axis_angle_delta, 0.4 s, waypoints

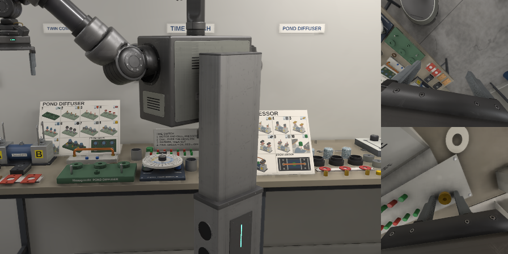R 411 -398 33, 0 0 -100, -77 -63 0, 44. L 417 477 480, 0 0 -100, 0 100 0, 110. Base. Camera -899 822 587, 74 -63 -23, -64 -77 0

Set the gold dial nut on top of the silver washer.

right position: -0.1 -0.1 0.0; rotation: 0.28 -0.04 -0.96 0.1; gripper: 0.0
left position: 0.0 0.0 0.0
base: 0.0 0.0 0.0
